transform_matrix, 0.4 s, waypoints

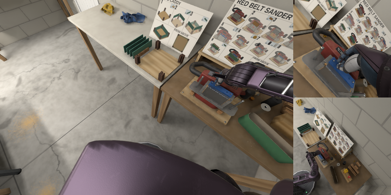R 530 -208 184, 6 -2 -100, 97 -23 6, 3, tips 12 31 104, 20 46 105, 5 47 105, -8 34 53, -18 33 48. Base. Head 19 61. Camera 113 18 626, 46 15 -88, 32 -95 0
matrix: 0.230 0.972 0.056 0.530 0.973 -0.229 -0.020 -0.208 -0.007 0.059 -0.998 0.184; gripper: 0.003; thumb: 0.012 0.031 0.104; index: 0.020 0.046 0.105; middle: 0.005 0.047 0.105; ring: -0.008 0.034 0.053; little: -0.018 0.033 0.048
base: 0.000 0.000 0.000
head: 0.324 1.069

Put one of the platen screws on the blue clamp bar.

matrix: 0.230 0.972 0.057 0.529 0.973 -0.229 -0.020 -0.207 -0.006 0.060 -0.998 0.182; gripper: 0.000; thumb: 0.012 0.033 0.104; middle: 0.005 0.046 0.105; little: -0.017 0.033 0.048
